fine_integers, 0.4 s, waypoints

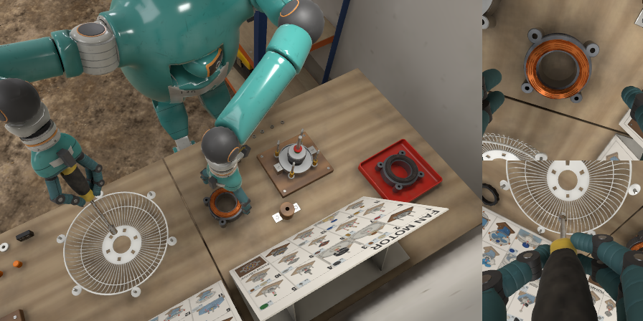R 438 -371 260, 35 0 -94, -52 83 -19, 15, tips 0 -17 145, 12 15 146, -12 16 146. L 512 -93 109, 0 -1 -100, 95 33 0, 112, tips 0 65 145, 12 -64 146, -12 -64 147. Base. Camera 845 -201 930, -43 19 -88, 46 89 -3
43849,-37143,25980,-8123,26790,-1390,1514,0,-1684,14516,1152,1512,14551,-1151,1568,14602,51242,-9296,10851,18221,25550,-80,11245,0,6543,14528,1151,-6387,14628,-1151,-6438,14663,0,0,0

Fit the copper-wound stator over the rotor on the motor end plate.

43838,-37083,26070,-8118,26772,-1389,106,0,420,13520,1152,-179,13759,-1152,-221,13815,51103,-9852,9822,18202,25499,-97,11314,0,6577,14543,1152,-6444,14637,-1151,-6462,14619,-3,1,-5
